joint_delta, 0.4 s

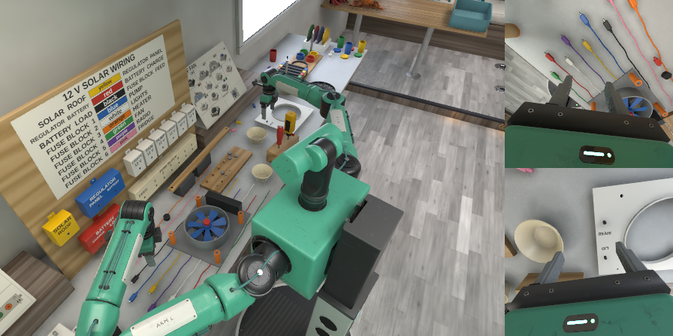R joints 93 59 -96 55 93 -88 -15, 668 -628 116, -1 0 -100, 19 -98 0, 90. L joints 115 74 -101 131 103 -95 -74, 412 334 207, -1 1 -100, 76 -65 -1, 56. Torso joints 591. Base. Camera -190 586 1160, 44 -56 -70, -78 -63 1

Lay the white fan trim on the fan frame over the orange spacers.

R504508501514498499506500 L503507502507501498501500 B534491457
